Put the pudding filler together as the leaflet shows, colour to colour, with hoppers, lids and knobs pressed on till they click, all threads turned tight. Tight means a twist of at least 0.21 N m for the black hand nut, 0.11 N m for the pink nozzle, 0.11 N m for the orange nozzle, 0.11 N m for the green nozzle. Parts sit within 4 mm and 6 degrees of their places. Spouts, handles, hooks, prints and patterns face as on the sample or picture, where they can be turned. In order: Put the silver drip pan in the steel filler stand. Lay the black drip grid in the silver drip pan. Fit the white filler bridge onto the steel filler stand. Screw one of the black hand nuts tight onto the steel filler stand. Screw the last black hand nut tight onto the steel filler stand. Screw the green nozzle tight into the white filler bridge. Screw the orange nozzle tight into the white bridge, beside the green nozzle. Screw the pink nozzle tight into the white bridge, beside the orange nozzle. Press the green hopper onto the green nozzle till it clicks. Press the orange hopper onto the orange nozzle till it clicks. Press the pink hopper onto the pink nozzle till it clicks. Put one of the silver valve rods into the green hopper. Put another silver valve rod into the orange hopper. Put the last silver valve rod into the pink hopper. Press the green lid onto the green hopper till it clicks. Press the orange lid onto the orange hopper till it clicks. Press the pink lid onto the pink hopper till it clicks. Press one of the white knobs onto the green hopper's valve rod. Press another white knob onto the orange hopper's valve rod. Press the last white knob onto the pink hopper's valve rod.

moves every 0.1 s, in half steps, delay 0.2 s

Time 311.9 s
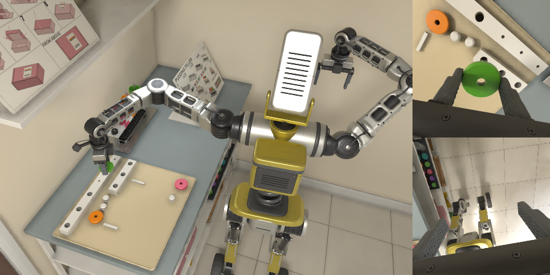C545 R631715543500600500597500478110e677674489 L401771481500600500490500600056e456714530

L469458593
L469458593500498500500
L470456595
L471456593
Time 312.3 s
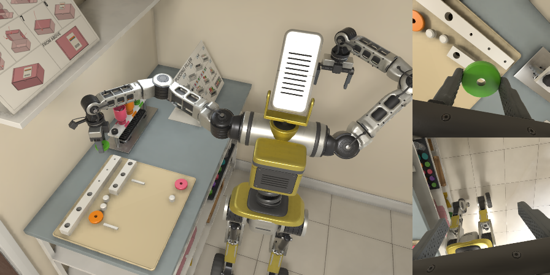C545 R631715543500600500597500478110e677674489 L396762499500600500489500599056e459712533

L470458589502498501500
L474464578
L480474557
L489486534
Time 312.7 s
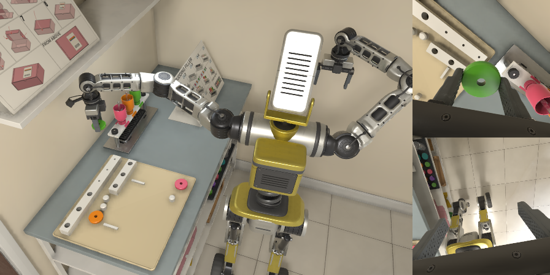C545 R631715543500600500597500478110e677674489 L389753519500600500488500599056e459710533

L495494512
hold
hold
hold
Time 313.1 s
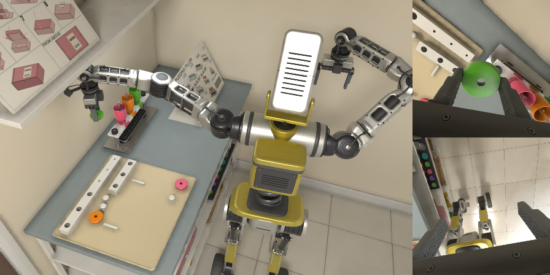C545 R631715543500600500597500478110e677674489 L386749528500600500488500599056e457709529

B500500495
B500500482
L501500502 B500500467
R502500499 B500500461
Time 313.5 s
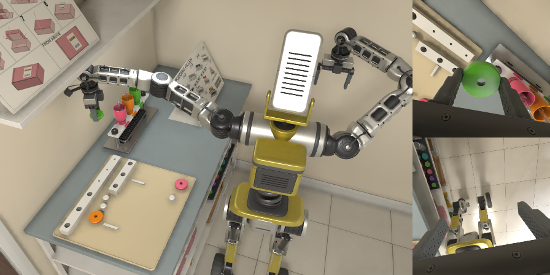C545 R632715543500600500597500477110e677674489 L387749528500600500488500599056e457709530

R502500499 B500500468
L500500500 B501500484
R498500501 L499502498 B507500497
B518500502
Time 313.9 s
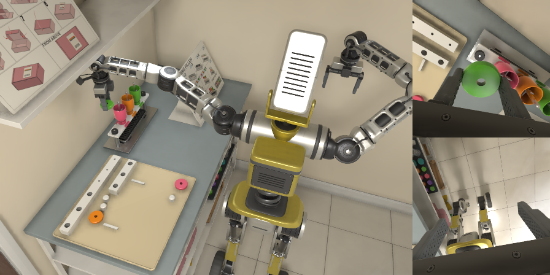C545 R640715536500600500595500468110e679674478 L394749547500600500498500600056e465709541

L501500502 B531500501
B543500500
B553500500
B559500500
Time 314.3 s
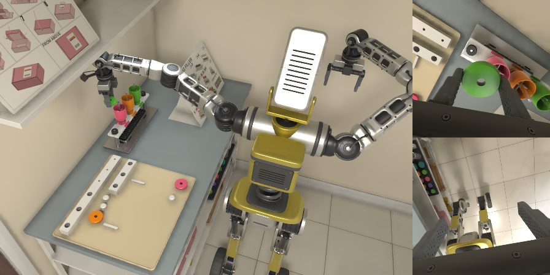C545 R642715542500600500594500467110e682674484 L397749554500600501499499600056e467709548

B562500499
B563500499
B560500500
B554500500
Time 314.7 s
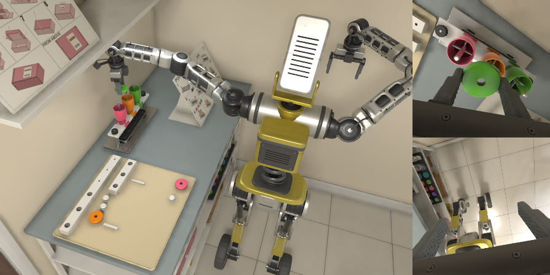C545 R652715570500600500594500467110e692674514 L406749581500600500499500600056e478709579

B546500500
B536500500
B523500500
B510500500
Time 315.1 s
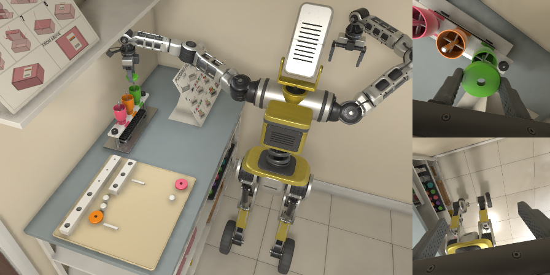C545 R659715589500600500594500467110e698674530 L413749601500600500499500600056e484709595

B501500505
B499500513
B500500515
B500500509
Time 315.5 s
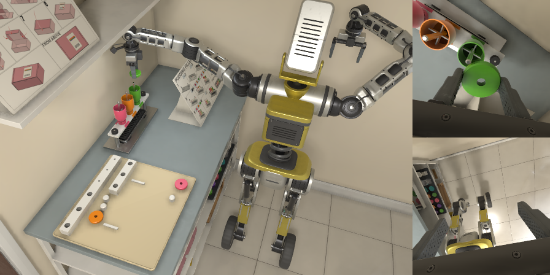C545 R660715596500600500595500468110e700674538 L414749605500600500498500600056e485709599

hold
hold
hold
hold
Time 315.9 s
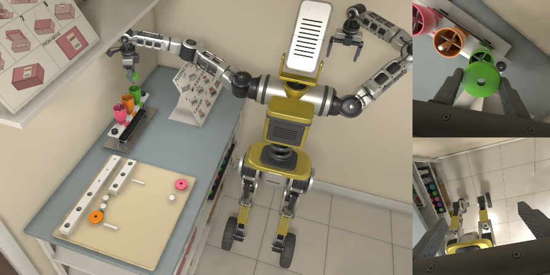C545 R658715597500600500595500470110e699674540 L412749600500600501496499600056e483709597

hold
hold
L500502500
hold
L499502498
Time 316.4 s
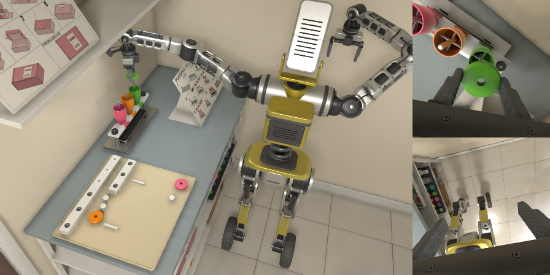C545 R658715597500600500595500470110e700674540 L413749601500600500496500600056e483709597

hold
hold
hold
L503518501
L503534501
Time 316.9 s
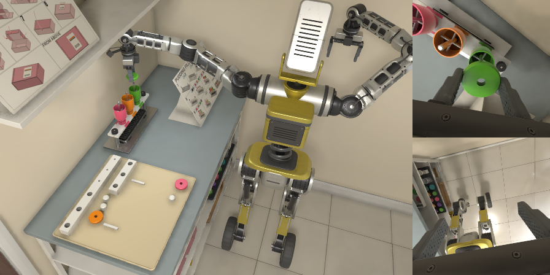C545 R658715597500600500595500470110e700674540 L412750600500600500496500600056e483709597

L503538501
L502538499
L500540500
L500544500
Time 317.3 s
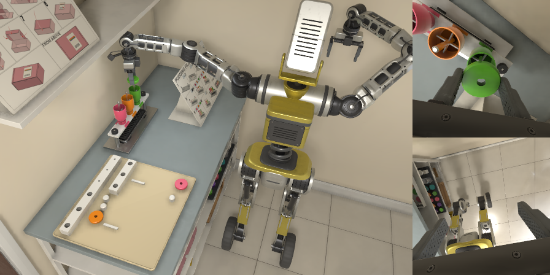C545 R658715597500600500595500470110e700674540 L413755601500600500496500600056e484711599

L500540500
L500534500
L500526500
L500520500
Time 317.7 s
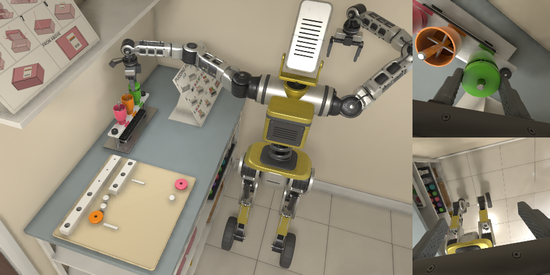C545 R658715597500600500595500470110e700674540 L413764601500600500496500600056e485715601

L500522500
hold
hold
L500524500
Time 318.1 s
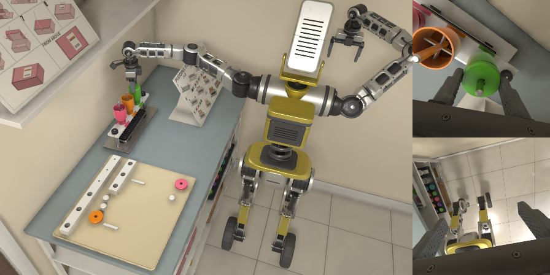C545 R659716597500600500595500470110e700674540 L413766601499600500496500600056e485716601

L500528500
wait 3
L500532500
L500534500
hold
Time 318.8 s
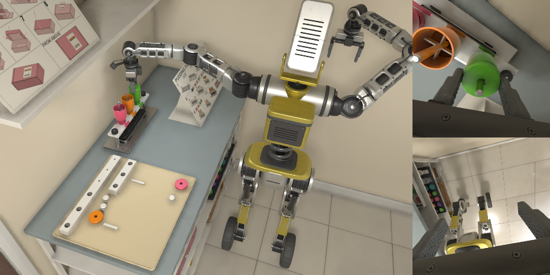C545 R659716597500600500595500470110e700674540 L413766601498600500496500600056e485717601

L498536501
hold
hold
hold
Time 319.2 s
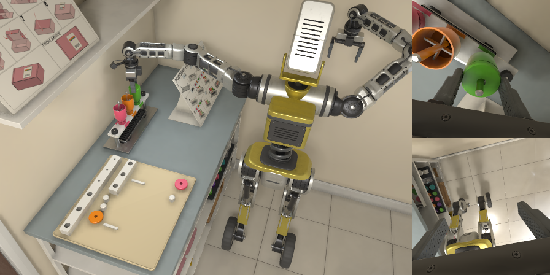C545 R659716597499600500595501470110e700674540 L413766601498600500496500600056e485717601

L500538500
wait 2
L498528501
L498520501
L500512500
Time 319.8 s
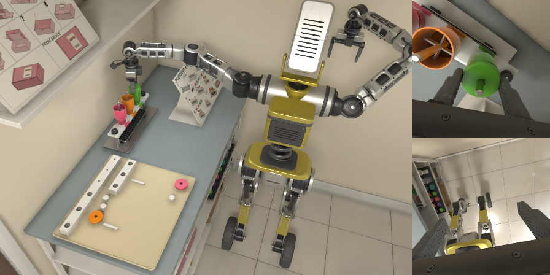C545 R659716597499600500595501470110e700674540 L413766601498600500496500600056e485717601

L500504500
hold
L500504500500500500512
hold
